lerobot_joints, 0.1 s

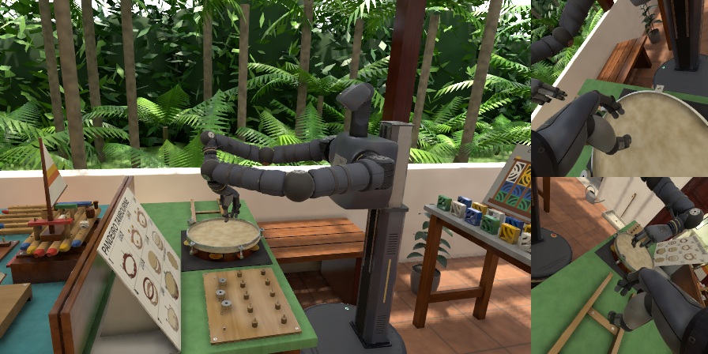R joints 72 33 -46 61 97 -103 -74, 597 -225 129, 0 0 -100, -20 98 0, 38, tips 15 20 124, 24 73 125, 6 73 125, -10 40 66, -22 39 59. L joints 88 24 -88 65 125 -87 -85, 557 80 97, 0 1 -100, 57 82 1, 40, tips 15 -19 124, 24 -74 125, 6 -74 125, -10 -40 66, -22 -39 59. Torso joints 608. Base. Camera 652 1300 581, -17 -95 -26, -99 17 4
{"right_j1.pos": 72.2, "right_j2.pos": 33.0, "right_j3.pos": -46.4, "right_j4.pos": 61.2, "right_j5.pos": 96.9, "right_j6.pos": -103.2, "right_j7.pos": -73.7, "right_grip.pos": 40, "right_thumb_x.pos": 15.2, "right_thumb_y.pos": 20.1, "right_thumb_z.pos": 124.3, "right_index_x.pos": 23.6, "right_index_y.pos": 73.4, "right_index_z.pos": 125.2, "right_middle_x.pos": 6.1, "right_middle_y.pos": 73.4, "right_middle_z.pos": 125.1, "right_ring_x.pos": -10.3, "right_ring_y.pos": 40.0, "right_ring_z.pos": 66.3, "right_little_x.pos": -21.6, "right_little_y.pos": 39.3, "right_little_z.pos": 59.4, "left_j1.pos": 88.4, "left_j2.pos": 24.3, "left_j3.pos": -88.3, "left_j4.pos": 65.1, "left_j5.pos": 124.7, "left_j6.pos": -86.6, "left_j7.pos": -84.8, "left_grip.pos": 42, "left_thumb_x.pos": 14.9, "left_thumb_y.pos": -19.2, "left_thumb_z.pos": 124.4, "left_index_x.pos": 23.6, "left_index_y.pos": -74.2, "left_index_z.pos": 125.5, "left_middle_x.pos": 6.2, "left_middle_y.pos": -74.2, "left_middle_z.pos": 125.3, "left_ring_x.pos": -9.7, "left_ring_y.pos": -40.0, "left_ring_z.pos": 66.2, "left_little_x.pos": -21.6, "left_little_y.pos": -38.8, "left_little_z.pos": 59.5, "t1.pos": 608.2, "forward.pos": 0.0, "left.pos": 0.0, "turn_left.pos": 0.0}

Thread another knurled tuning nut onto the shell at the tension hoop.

{"right_j1.pos": 72.2, "right_j2.pos": 33.0, "right_j3.pos": -46.4, "right_j4.pos": 61.2, "right_j5.pos": 96.8, "right_j6.pos": -103.2, "right_j7.pos": -73.7, "right_grip.pos": 40, "right_thumb_x.pos": 15.3, "right_thumb_y.pos": 19.8, "right_thumb_z.pos": 124.4, "right_index_x.pos": 23.7, "right_index_y.pos": 72.8, "right_index_z.pos": 125.5, "right_middle_x.pos": 6.1, "right_middle_y.pos": 73.7, "right_middle_z.pos": 125.3, "right_ring_x.pos": -10.3, "right_ring_y.pos": 40.1, "right_ring_z.pos": 66.5, "right_little_x.pos": -21.4, "right_little_y.pos": 39.3, "right_little_z.pos": 59.3, "left_j1.pos": 87.8, "left_j2.pos": 35.8, "left_j3.pos": -87.8, "left_j4.pos": 73.1, "left_j5.pos": 123.4, "left_j6.pos": -78.7, "left_j7.pos": -73.8, "left_grip.pos": 42, "left_thumb_x.pos": 15.0, "left_thumb_y.pos": -19.1, "left_thumb_z.pos": 124.4, "left_index_x.pos": 23.6, "left_index_y.pos": -74.2, "left_index_z.pos": 125.5, "left_middle_x.pos": 6.1, "left_middle_y.pos": -74.3, "left_middle_z.pos": 125.1, "left_ring_x.pos": -9.8, "left_ring_y.pos": -40.0, "left_ring_z.pos": 66.0, "left_little_x.pos": -21.4, "left_little_y.pos": -38.6, "left_little_z.pos": 59.5, "t1.pos": 607.8, "forward.pos": 0.0, "left.pos": 0.0, "turn_left.pos": 0.0}
